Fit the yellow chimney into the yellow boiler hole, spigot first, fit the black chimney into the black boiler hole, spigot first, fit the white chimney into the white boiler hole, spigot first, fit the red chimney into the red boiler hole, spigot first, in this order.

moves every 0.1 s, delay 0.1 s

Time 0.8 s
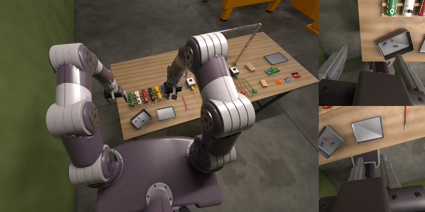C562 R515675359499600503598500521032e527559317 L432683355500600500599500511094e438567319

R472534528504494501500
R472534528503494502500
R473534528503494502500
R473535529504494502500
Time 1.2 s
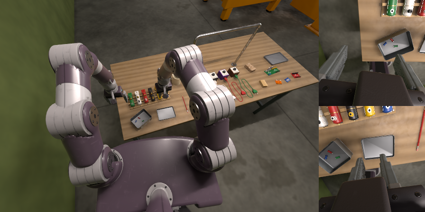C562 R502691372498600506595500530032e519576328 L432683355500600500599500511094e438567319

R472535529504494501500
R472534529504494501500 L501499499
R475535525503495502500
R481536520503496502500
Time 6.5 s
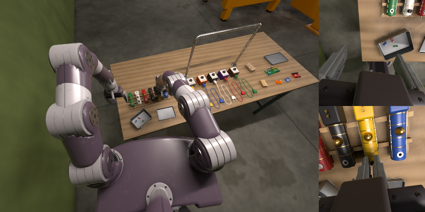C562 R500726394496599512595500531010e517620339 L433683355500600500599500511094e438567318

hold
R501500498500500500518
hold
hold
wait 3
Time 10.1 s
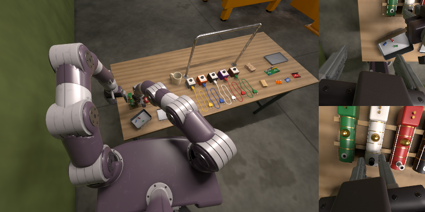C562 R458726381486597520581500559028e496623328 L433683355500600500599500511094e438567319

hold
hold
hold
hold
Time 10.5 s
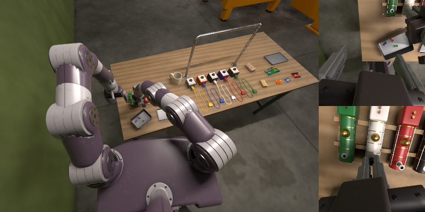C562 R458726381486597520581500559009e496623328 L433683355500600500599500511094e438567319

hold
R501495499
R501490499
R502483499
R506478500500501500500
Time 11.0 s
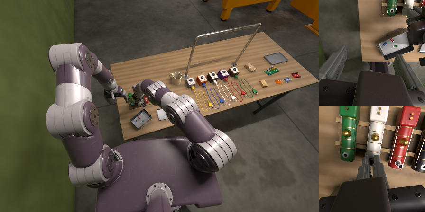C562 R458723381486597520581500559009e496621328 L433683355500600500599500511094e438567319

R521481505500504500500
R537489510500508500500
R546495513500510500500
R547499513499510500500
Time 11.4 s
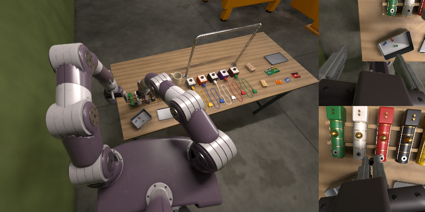C562 R469716385487597521586500552009e500611331 L433683355500600500599500511094e438567319

R541504512499508499500
R533508509500506499500
R518511504501504500500
R506512501
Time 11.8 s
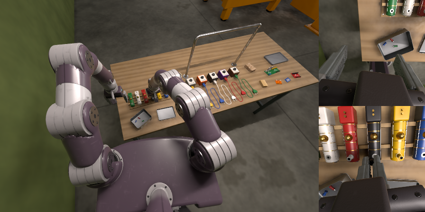C562 R485719390489597522591500542009e509610335 L433683355500600500599500511094e438567318

R501509499
R500505499
hold
hold
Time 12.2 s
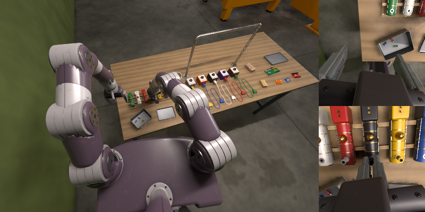C562 R486723390490597522591500541009e510614335 L433683355500600500599500511094e438567318

R500499499
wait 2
R501500499
R501501499
R501501499
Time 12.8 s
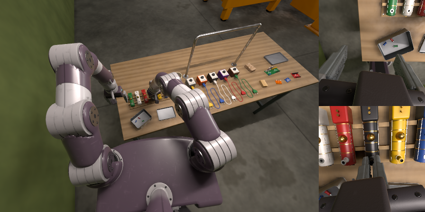C562 R486723390490597522591500541009e510614335 L433683355500600500599500511094e438567319

R500502499
R500502499
R501502499500500499500
R501503499500500498500
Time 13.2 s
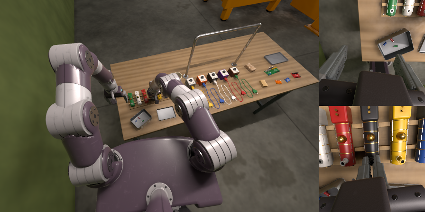C562 R486725390490597522591500541009e510616335 L433683355500600500599500511094e438567319

R500503499501500497500
hold
hold
R501500500
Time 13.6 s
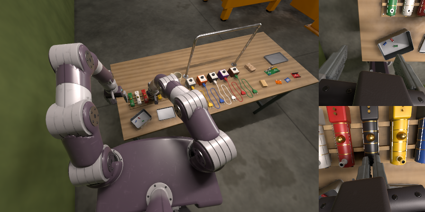C562 R486726390493597523591497541009e509617335 L433683355500600500599500511094e438567319

hold
R501500500500500500519
hold
hold
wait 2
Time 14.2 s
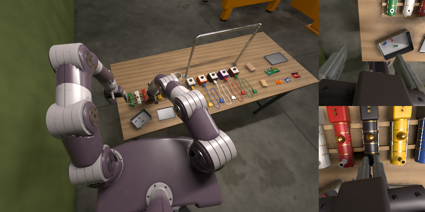C562 R486726390493597523591497541009e509617335 L433683355500600500599500511094e438567319

hold
hold
hold
hold
hold
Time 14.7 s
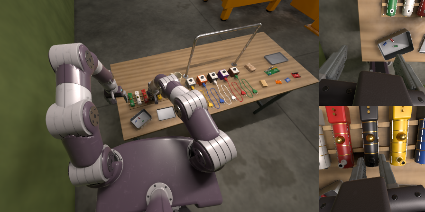C562 R486726390493597523591497541028e509618335 L433683355500600500599500511094e438567318

hold
R500494499 L496499499
R499489498 L491499498
R492485496500498500500 L489499497
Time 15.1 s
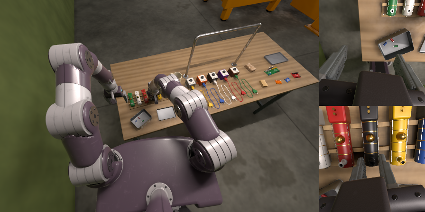C562 R485725390493597523591497541028e509617335 L432683355500600500599500511094e437567318

R484484493500496501500 L490499497
R476491491499495502500 L494499498
R472501490499494502500
R478504492500495502500
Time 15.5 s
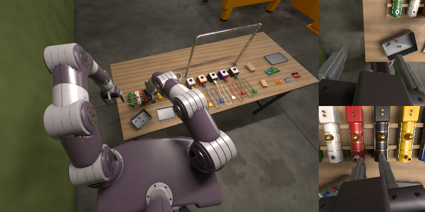C562 R479720388491597522589498546028e506612334 L428683355500600500599500511094e435567318

R487501495500497501500
R494500497
hold
R501499499
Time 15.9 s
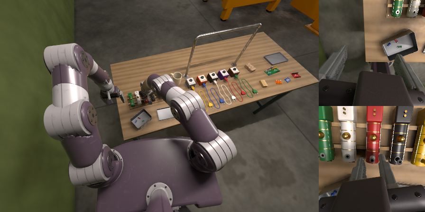C562 R472721386488597521587499550028e502615332 L428683355500600500599500511094e435567318

hold
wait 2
L502499499
L502498498
hold
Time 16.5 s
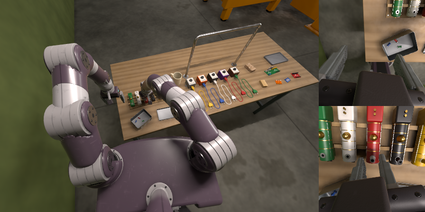C562 R472721386488597521587500550028e502615332 L428683355500600500599500511094e435567318

hold
hold
R501502499
R501505499
R501507499
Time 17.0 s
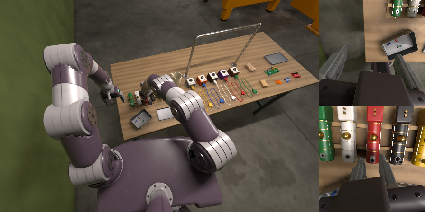C562 R472722386488597521587500550028e502615332 L428683354500600500599500511094e435566318

R501508499
R501506499
R501503499
hold
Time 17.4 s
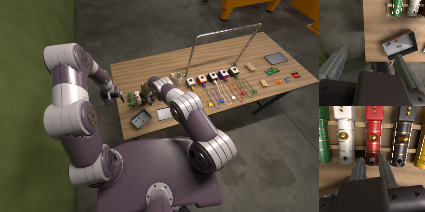C562 R472725386488597521587500550028e503619332 L428683354500600500599500511094e435566318

hold
R501499499500500500472
hold
hold
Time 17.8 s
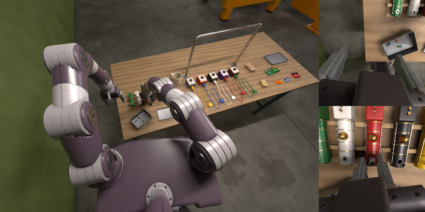C562 R472726386488597521587500550010e503619332 L428683354500600500599500511094e435566318

hold
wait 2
R501495498
R500490498
R495485498500499500500 L501499499
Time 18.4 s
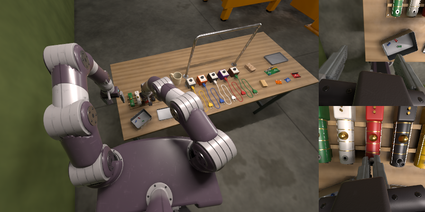C562 R472724385488597521587500550010e503618332 L428683354500600500599500511094e435566318

R489483495500497500500
R476488491500494500500
R466496489500493500500
R474504491500495501500
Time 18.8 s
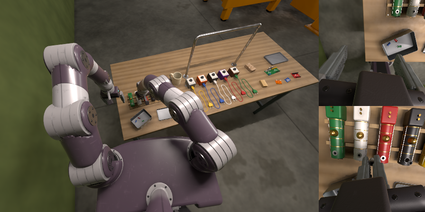C562 R463719383487597520583499555010e499614330 L428683354500600500599500511094e435566318

R487509495500497501500
R496509498
R501505499
R502502499
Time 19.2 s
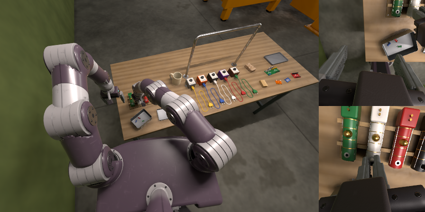C562 R458723382486597520581500559010e496620328 L428683354500600500599500511094e435566318

hold
hold
hold
hold
R501499499
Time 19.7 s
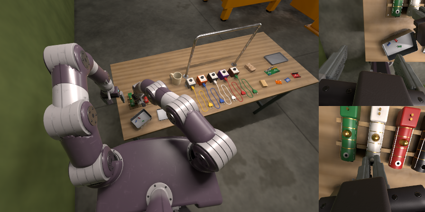C562 R458723382486597520581500559010e496620328 L428683354500600500599500511094e435566318

R500500499
R500501499
R501502499
R501502499
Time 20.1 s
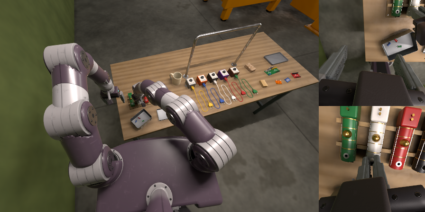C562 R457724382486597520581500559010e496621328 L428683354500600500599500511094e435566318

R501503499
R501504499
hold
R501499499
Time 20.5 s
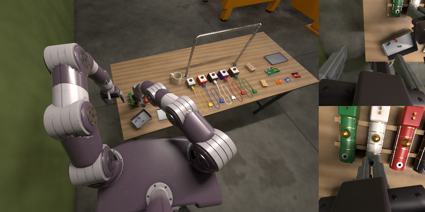C562 R457726382486597520581500559010e496623328 L428683355500600500599500511094e435567318

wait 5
R502499499
hold
hold
hold
R501499499500500500518
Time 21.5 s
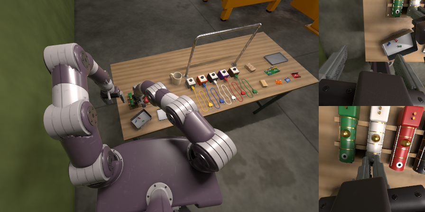C562 R458726382486597520581500559010e496623328 L428683354500600500599500511094e435566318

hold
hold
hold
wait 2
R501492499 L503502497501501497460
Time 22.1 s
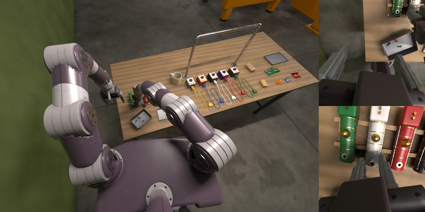C562 R458726381486597520581500559028e496623328 L428683354500600500599500511094e435566318

R501486497500499500503 L505506495503502494460
R503483486498495498500 L506511492504503491460
R504484475496490496500 L507515489505504488478
R504490466495486494500 L507515489506504487500
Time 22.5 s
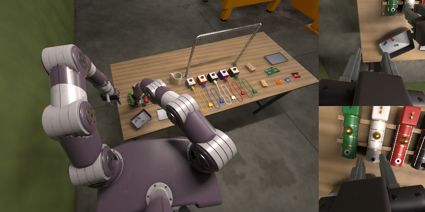C562 R458721379486597519579500561031e496616328 L429686353509600503599491508039e432568318

R505497461495484493500 L507514490506504488500
R507500460494484493500 L506511493505504490500
R507502459494483493500 L505507495504503492500
R506505461494484494500 L503503497
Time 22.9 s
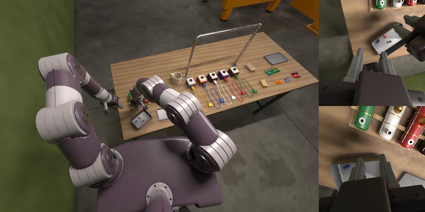C562 R460719364492599509563498578031e493608324 L432693349526596510596473501032e426574316

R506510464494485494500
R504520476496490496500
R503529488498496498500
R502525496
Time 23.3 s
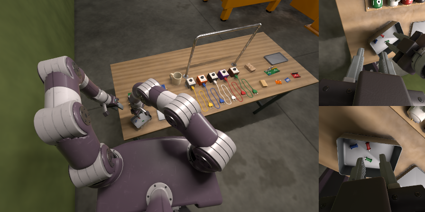C562 R462724350500600501545499589031e489609321 L433694349530595511595470499032e425576316

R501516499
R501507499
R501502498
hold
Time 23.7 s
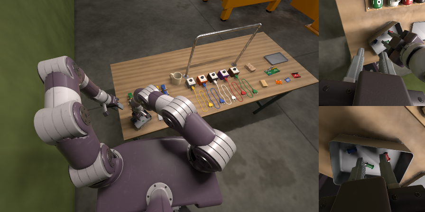C562 R462733348500600500545500589031e489617320 L433694349530595511595470499032e425576316

hold
R503499502500497500488
R505500506500493500500
R508501509500489500500
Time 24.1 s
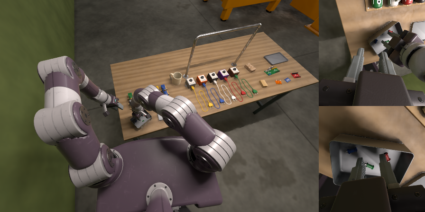C562 R462733349500600500543500590031e489618321 L433694349530595511595470499032e425576316

R510502511500487501500
R510505511500487501500
R508508509500489500500
R505509505500493500500
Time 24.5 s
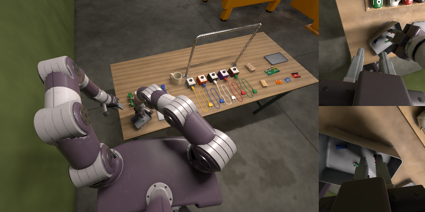C562 R465734354500600500526500597019e492620323 L432694349530595511595470499032e425576316

R502508501
R501505499501500500500
R501503499
hold
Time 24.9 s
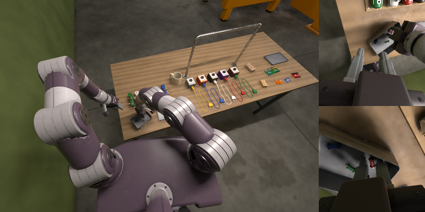C562 R467738355500600500520500598019e493624324 L432694349530595511595470499032e425576316

hold
R501499499500500500481
hold
hold
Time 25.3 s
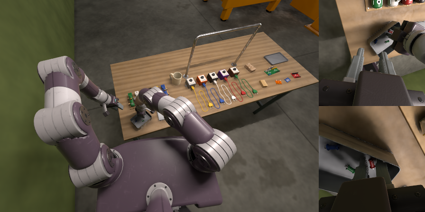C562 R467739355500600500520500598010e493625324 L432694349530595511595470499032e425576316

hold
hold
hold
R501497499500503500500
R501496500500507500500
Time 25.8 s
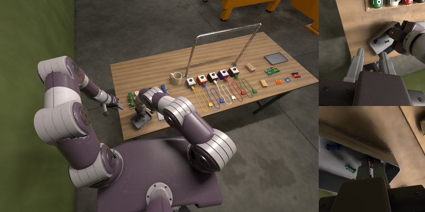C562 R467739355500600500520500598011e493625324 L432694349530595511595470499032e425576316

R500497500500512500500
R500498500500515500500
R500499500501517500500
R500499501501517500500
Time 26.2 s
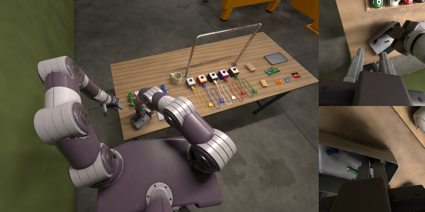C562 R466738355500600500536500593011e493624324 L432694349530595511595470499032e425576316

R500499501500517500500
R500499501500518501500
R500499500500517501500
R500499500500514500500
